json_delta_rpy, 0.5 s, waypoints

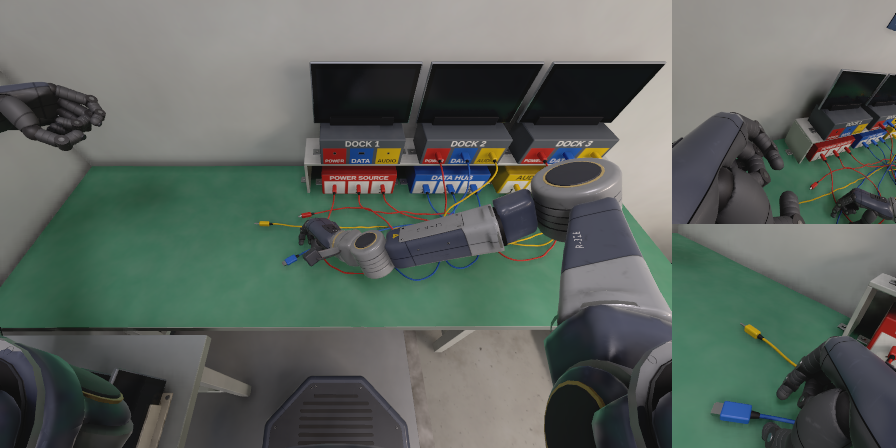R 458 81 820, 3 46 -89, 92 34 21, 14, tips 15 25 124, 15 65 125, 7 43 74, -10 40 66, -21 39 60. L 479 386 1139, -16 -82 -56, -98 19 0, 12, tips 18 -28 107, 17 -66 108, 6 -43 74, -10 -40 66, -21 -39 59. Base. Head 0 54. Camera 107 2 1408, 59 0 -81, 0 -100 0

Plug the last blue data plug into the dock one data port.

{"right": {"position": {"x": 0.5, "y": 3.0, "z": 23.9}, "rotation": {"roll": -0.8, "pitch": 8.2, "yaw": -0.1}, "grip": 0.12, "thumb": {"thumb_x": -0.3, "thumb_y": 2.6, "thumb_z": 0.9}, "index": {"index_x": -0.6, "index_y": 0.5, "index_z": 0.2}, "middle": {"middle_x": 0.0, "middle_y": -0.1, "middle_z": 0.0}, "little": {"little_x": 0.1, "little_y": -0.5, "little_z": 0.3}}, "left": {"position": {"x": 0.2, "y": 0.2, "z": -0.1}, "thumb": {"thumb_x": 0.0, "thumb_y": 0.0, "thumb_z": 0.5}, "index": {"index_x": 0.5, "index_y": -0.3, "index_z": 0.0}, "middle": {"middle_x": 0.0, "middle_y": -0.1, "middle_z": 0.2}, "ring": {"ring_x": -0.1, "ring_y": -0.1, "ring_z": 0.2}, "little": {"little_x": 0.5, "little_y": -0.5, "little_z": -0.9}}, "base": {"forward": 0.1, "left": 0.1, "turn_left": 0.0}, "head": {"pan": -0.2, "tilt": -0.1}}
